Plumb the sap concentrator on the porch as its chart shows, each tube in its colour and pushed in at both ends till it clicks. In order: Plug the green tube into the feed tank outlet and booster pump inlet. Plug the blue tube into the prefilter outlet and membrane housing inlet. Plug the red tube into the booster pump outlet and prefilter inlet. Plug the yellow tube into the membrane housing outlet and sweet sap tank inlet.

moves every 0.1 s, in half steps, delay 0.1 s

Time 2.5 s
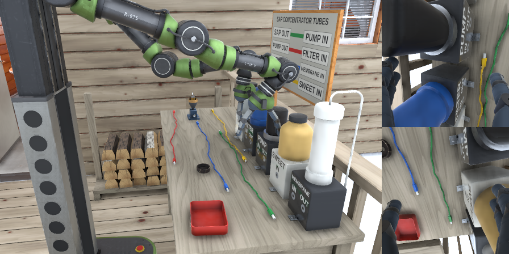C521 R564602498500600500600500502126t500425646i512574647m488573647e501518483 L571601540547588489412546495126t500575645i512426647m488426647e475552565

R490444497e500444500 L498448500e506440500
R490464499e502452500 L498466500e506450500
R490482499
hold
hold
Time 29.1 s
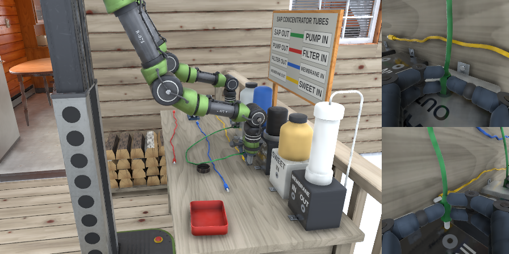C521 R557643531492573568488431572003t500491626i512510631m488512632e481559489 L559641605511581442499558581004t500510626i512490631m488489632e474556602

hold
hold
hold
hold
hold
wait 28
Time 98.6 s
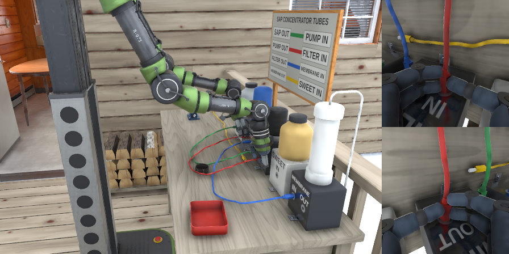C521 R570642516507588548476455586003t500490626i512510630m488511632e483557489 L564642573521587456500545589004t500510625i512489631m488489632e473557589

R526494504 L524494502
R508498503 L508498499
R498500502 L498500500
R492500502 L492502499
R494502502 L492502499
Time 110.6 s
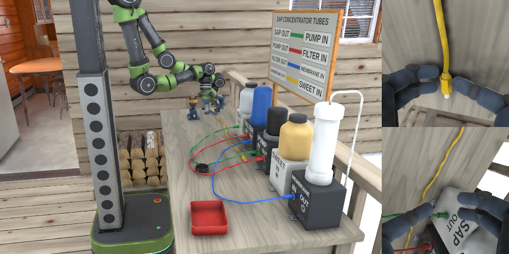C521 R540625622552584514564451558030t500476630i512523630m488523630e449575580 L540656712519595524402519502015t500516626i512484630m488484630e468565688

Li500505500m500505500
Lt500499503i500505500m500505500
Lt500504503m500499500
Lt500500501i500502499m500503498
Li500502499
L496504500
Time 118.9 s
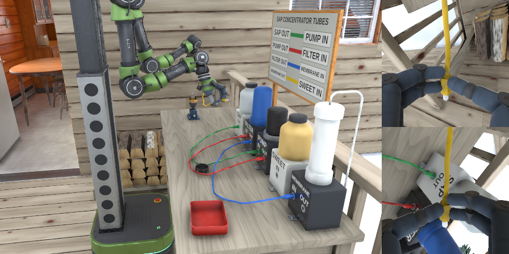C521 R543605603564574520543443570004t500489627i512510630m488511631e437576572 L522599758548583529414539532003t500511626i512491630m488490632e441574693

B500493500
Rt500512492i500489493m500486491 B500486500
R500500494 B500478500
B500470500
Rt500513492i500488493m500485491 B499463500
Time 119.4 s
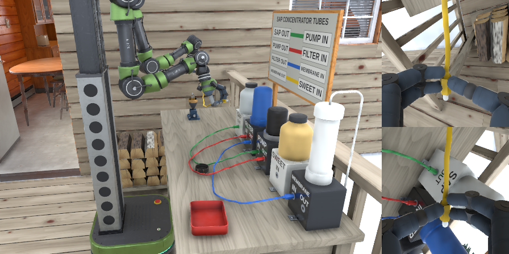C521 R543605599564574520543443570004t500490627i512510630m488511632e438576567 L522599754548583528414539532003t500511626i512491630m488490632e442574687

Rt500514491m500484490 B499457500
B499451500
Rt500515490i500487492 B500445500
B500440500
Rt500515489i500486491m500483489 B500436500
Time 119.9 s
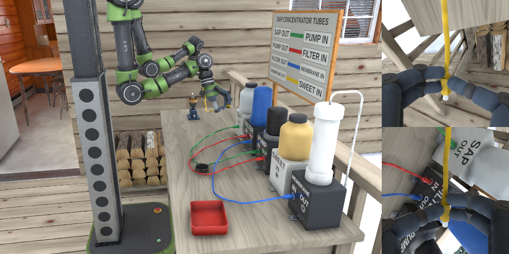C521 R545605574565574520543443570004t500490627i512510630m488511632e440576543 L524599729548583528414539532003t500511626i512491630m488490632e444574663

B499433500
Rt500516488m500482488 B499431500
B499429500
Rt500517488i500485490m500481488 B499428500
B499428500
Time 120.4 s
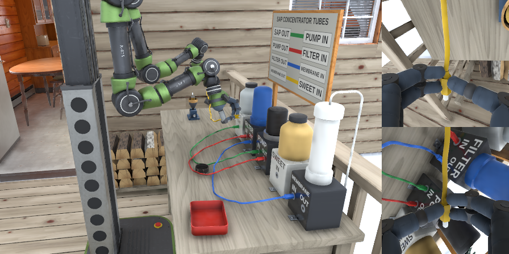C521 R549605538564574520543443570003t500490626i512510630m488511632e444576507 L528598693548583529414539532003t500511626i512491630m488490632e448574628

Rt500518487i500484490m500481487 B500429500
B500430500
Rt500518486i500483489m500480487 B499433500
B499437500
Rt500519485i500483488m500479486 B499441500
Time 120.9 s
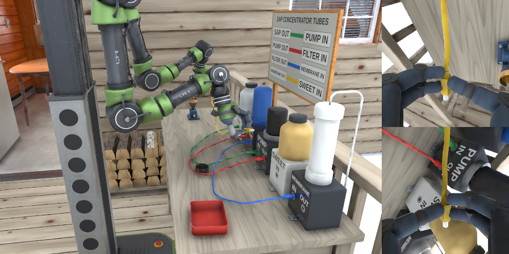C521 R554605500564574520543443570003t500490626i512510630m488511632e448576470 L533599655548583529414539532003t500511626i512491630m488490632e452574590

B499446500
Rt500520484i500482487m500479485 B499452500
B500458500
B500465500
Rt500521483i500481487m500478484 B500472500
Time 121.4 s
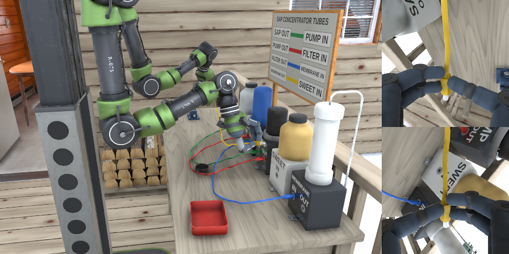C521 R556605472564574520543443570003t500490626i512510630m488511632e451576442 L535598627548583529414539532003t500511626i512491630m488490632e455574562

B500480500
B500487500
hold
hold
hold
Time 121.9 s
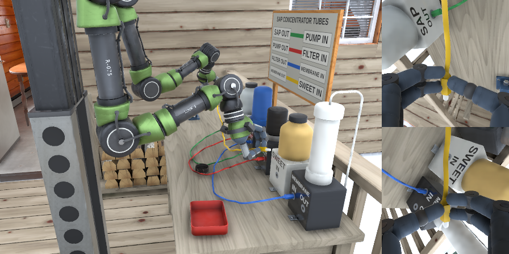C521 R557605463564574520543443570003t500490626i512510630m488511632e452576432 L536598618548583529414539532003t500511626i512491630m488490632e456574553

hold
hold
hold
R485488477500490498500 L492486468502508498500
R471476456500480496500 L486476441502518498500
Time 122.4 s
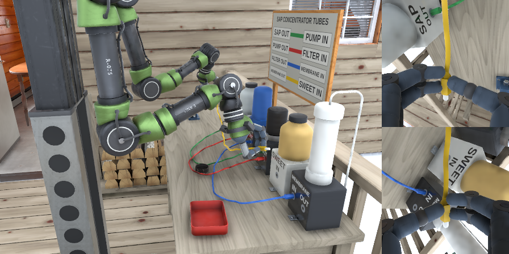C521 R557605464564574520543443570003t500490626i512510630m488511632e452576433 L536599619548583528414539532003t500511626i512491630m488490632e456574553

R456460431499468492500 L480464409504530496500
R445452415499460490500 L477456391504538496500
R438446404499456490500 L474452379504542494500
R436444400498456492500 L476452377502544494500t500483488i500515490m500518488
R438444400498456492500 L478456379502546494500t500481486i500517488m500520486
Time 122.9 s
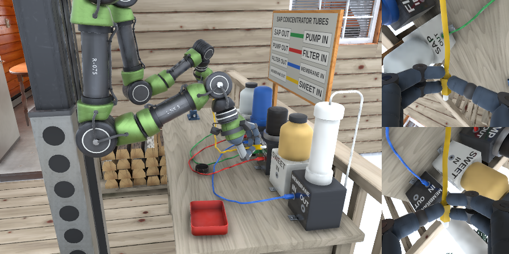C521 R549597450562571535523441578003t500490626i512510630m488511632e438574430 L533591600555581520423540550003t500511626i512491630m488490632e445575545

R438444404498456494500 L481458383500548496500t500479483i500519486m500522484
R440446408500458496500 L483464385500548496500
R442450409500458498500 L485466387498548498500
R446456413498460498500 L489474388498548498500
R451462417498462500500 L491480390496548498500
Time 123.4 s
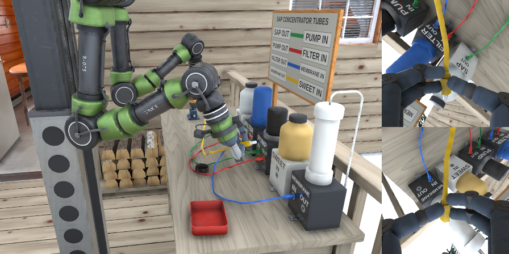C521 R535585429550568553494441581003t500490626i512510630m488511632e433573440 L529583573561579499447542574003t500511626i512491630m488490632e433575541

R459472424498464502500 L497492388494546500500
R468482434498466504500 L503502386494546502500
R479498445496468506500 L511516383492546504500
R491514456497472508500 L519530383492546504500
R504532474495478510500 L527546386492542506500
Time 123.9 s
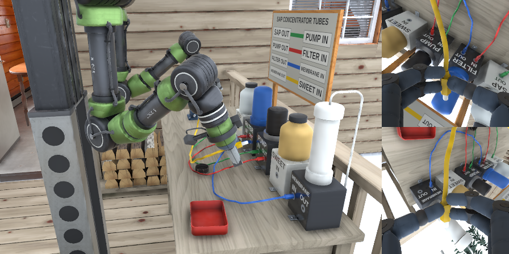C521 R527579413533569564474442577003t500490626i512510630m488511632e447575437 L530581548556579476475544586003t500511626i512491630m488490632e430575542

R519546487495482512500 L533556388493536508500
R532558502495486512500 L537566393491530511500
R541568511495490512500 L540574397491526511500
R549576521495494512500 L544580403493522510500
R554584527495496512500 L544584407493520510500
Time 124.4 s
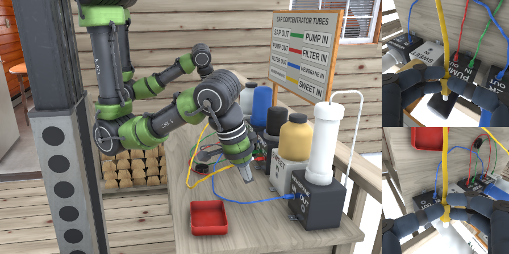C521 R531590411518574565468442575003t500490626i512510630m488511632e453576433 L537594523542580458495548587003t500511626i512491630m488490632e436576543

R560590532495498512500 L546588411493516510500
R564594536495500510500 L547590415493512510500
R569596542495502510500 L549590419493510510500
R571598544495504510500 L549592421493508512500
R573600545495504510500 L549590423493506512500
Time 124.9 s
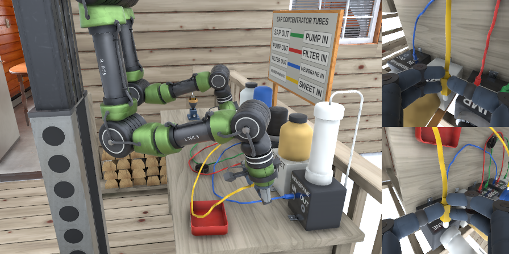C521 R545610417509577563472441576003t500490626i512510630m488511632e458575430 L547613503529581449502552585003t500511626i512491630m488490632e449575540

R573600545497504508500 L549590425493504510500
R573600545497504508500 L548588429495504510500
R573596545497504508500 L544586433495502510500
R563582540497504508500 L539574443495502508500
R550564533 L529558456496500506500
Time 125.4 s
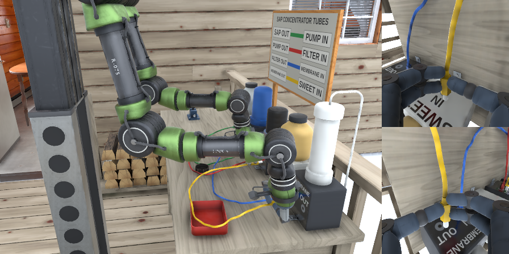C521 R561633427504579561479441578003t500490626i512510630m488511632e471574428 L558633486520581444501557582003t500511626i512491630m488490632e466571533

R527538518498504502500 L516532475
R511516509 L505512490
Lt500480485i500518488m500521486
Lt500483488i500515490m500518488
Lt500485490i500514491m500516489
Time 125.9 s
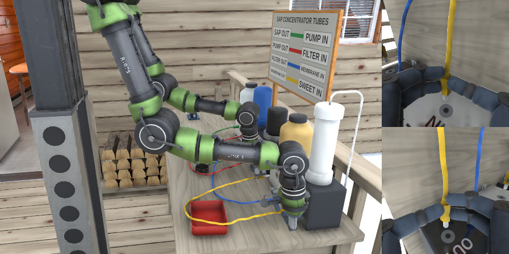C521 R568642432503580560482442579003t500490626i512510630m488511632e479572428 L562641480517580443499558582003t500511626i512491630m488490632e474568529

hold
hold
R500498502 L500500502
L500500504
hold
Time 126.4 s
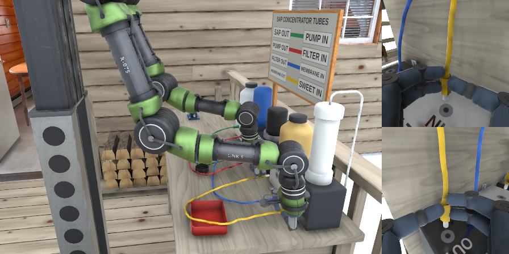C521 R568642432503580560482442579003t500490626i512510630m488511632e479572428 L562641480518580443499558582003t500511626i512491630m488490632e474568529

L498498504
R498498502
hold
hold
R514498507500498504500 L514498501
R531498512499494508500 L530498502
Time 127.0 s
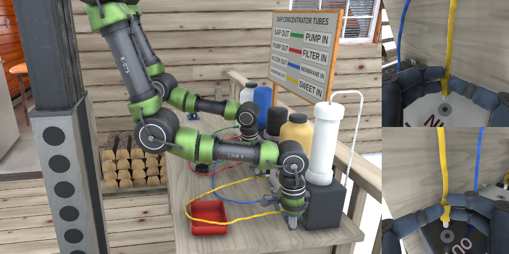C521 R568642432503580560482442579003t500490626i512510630m488511632e479572428 L563641480518580443499558582003t500511626i512491630m488490632e474568529

R535498512 L534498504498500502500
R527498508 L526500504
R516498503 L516500503
R510496501 L510498501
R510496501500500500500 L508498503
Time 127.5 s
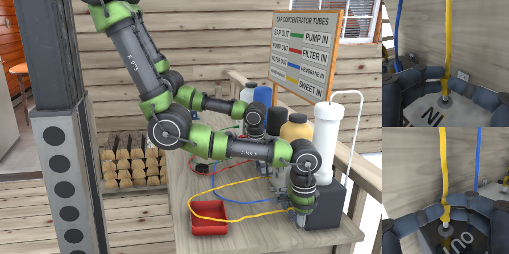C521 R574642433499581559482442579003t500490626i512510630m488511632e488569427 L569642481517580443498558581003t500511626i512491630m488490632e480565527

R512498503 L512496503
R518498503 L518496505
R520498505 L520498505
R516498503 L516498503500500498500t500484489m500517488
L514496503t500482487i500516489m500519487
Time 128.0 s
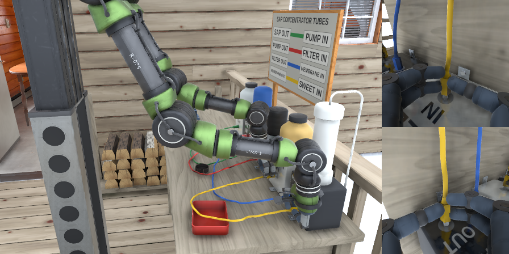C521 R577642434498580559482441579003t500490626i512510631m488511632e491567427 L571642481516580443498558581003t500511626i512491630m488490632e484563527

R506498504 Lt500480484i500518487m500521485
Lt500479483i500519486m500522484
hold
R506496504
R514496505 L514494503
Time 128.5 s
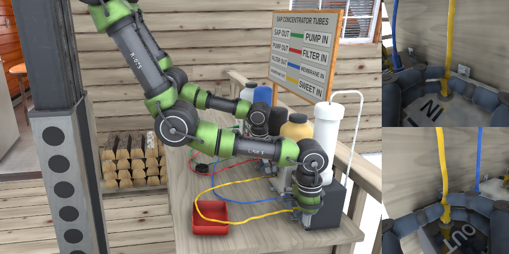C521 R578642434499580559482441579003t500490626i512510631m488511632e493566427 L572642481517580443499558581003t500511626i512491630m488490632e485563527

R522494507 L522492505
R531492508 L532492506
R539492508 L540490505
R545492509 L544490505
R541494509 L542492505
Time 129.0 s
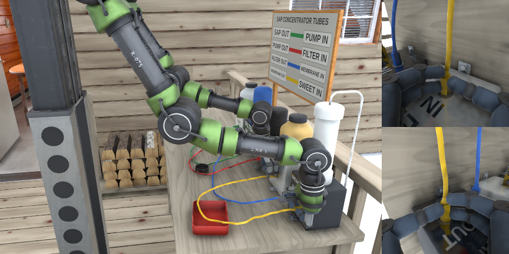C521 R579641434498580559483441579003t500490626i512510631m488511632e496565427 L574641482516581443499558581003t500511626i512491630m488490632e488561526

R543492509 L542490503
R539492508 L538490504
R522494507 L524492502
R506496504 L506496500
R496498504 L498496500
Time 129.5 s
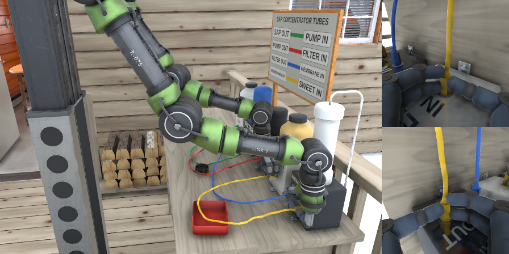C521 R580641434498580559483441579003t500490626i512510631m488511632e497564427 L574641482516581443498558581003t500511626i512491630m488490632e489560526

R490500505 L492498501
L492498501
hold
R494500506
Lt500482487i500517489m500520487
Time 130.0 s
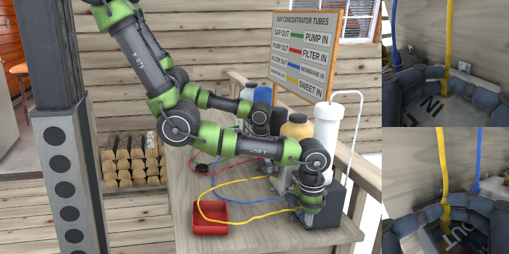C521 R579642434499581559482442579003t500490626i512510631m488511632e493566427 L574641482517580443499558581003t500511626i512491630m488490632e485562527

Lt500483489i500516490m500518488
Lt500483487i500516489m500519487
Rt500514490i500488491m500485489 Lt500489492i500509493m500512491
Rt500499499i500502497m500500496 Lt500502499i500496498m500498496
Rt500487503i500512500m500511499 Lt500512503i500487500m500488498
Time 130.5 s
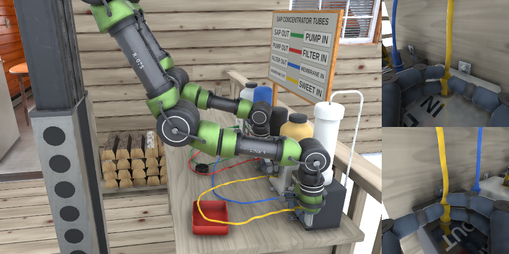C521 R579642434499581559482442579003t500490626i512510630m488511632e493566427 L574641482517580443499558581004t500511626i512491630m488490632e485562527

Rt500485504i500514501m500513500 Lt500514504i500485501m500487499
Rt500484504m500512501 Lt500514505m500488501
Rt500493501i500505500m500505500 Lt500506502i500495501m500495501
Rt500499500i500501500 Lt500501500
R498494498t500502500 L496496504
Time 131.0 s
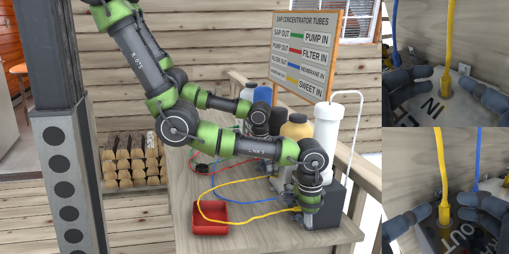C521 R578642434499581559482441579032t500474630i512523630m488523631e492566427 L573641481517580443499558581032t500526630i512477631m488477631e485563527

R489476487 L485476513
R476452473500500498500 L469452522500500498500t500499500
R450428475501500492500 L445428516502500494500
R423412487501500488500 L422414501501500488500
R404406500501500486500 L405406484501500484500
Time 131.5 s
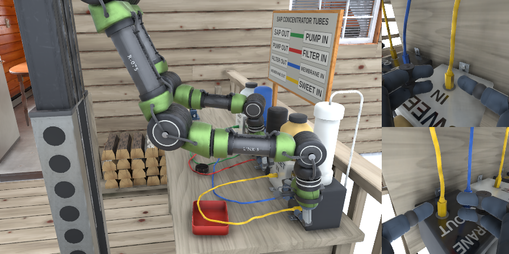C521 R574633430501580559481442579030t500476630i512523630m488523630e487569427 L567633484519580443500558582031t500524630i512477631m488477631e477567529

R398406506503500484500 L402408476501500484500
R410420508503500486500 L414420477501502486500
R430438508503500490500 L435438480501502490500
R458462507 L461462488
R482482503502498498500 L482482493500500498500
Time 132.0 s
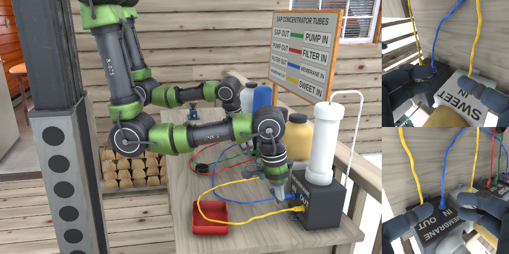C521 R555616431510579560475443578030t500476630i512523630m488523630e464575430 L550616479527578444506556582031t500524630i512477631m488477631e458573534

hold
hold
hold
hold
hold
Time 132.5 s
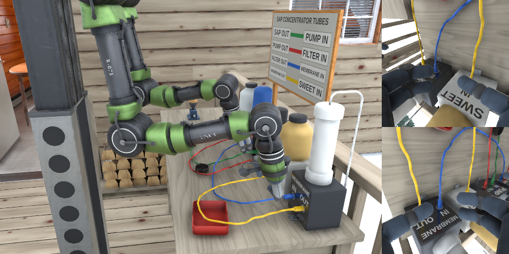C521 R555615431509579561474443578030t500476630i512523630m488523630e462575431 L549614479528578444506556582031t500524630i512477631m488477631e456574534

R496498502
R494498502 L496500502
hold
hold
L496498500
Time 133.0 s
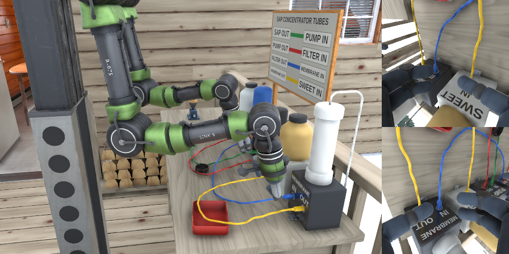C521 R554615431509579561474443578030t500476630i512523630m488523630e461575431 L548614479528578444506556582031t500524630i512477631m488477631e456574534

hold
hold
hold
hold
hold
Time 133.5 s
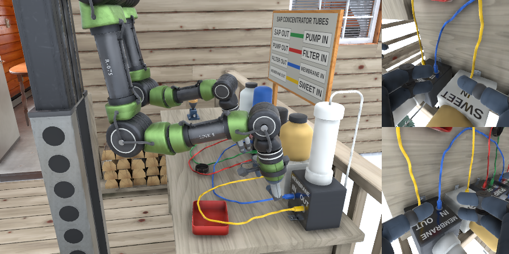C521 R554615431509579561474443578030t500476630i512523630m488523630e461575431 L548614479528578444507556582031t500524630i512477631m488477631e455574534

hold
hold
hold
hold
hold
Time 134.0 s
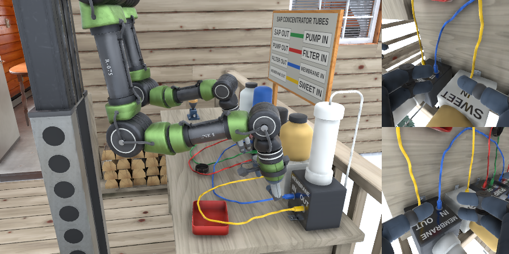C521 R554615431509579561474443578030t500476630i512523630m488523630e461575431 L548614479528578444506556582031t500524630i512477631m488477631e455574534

done
